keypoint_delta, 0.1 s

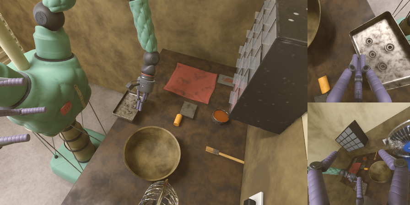R -226 289 209, 98 7 18, 18 12 -98, 102. L -50 705 530, -22 83 -52, -92 -1 38, 7. Camera 767, 2 78 62, 100 -2 0

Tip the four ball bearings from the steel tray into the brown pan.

R500500500499499505501500496 L500526500507501497493501502
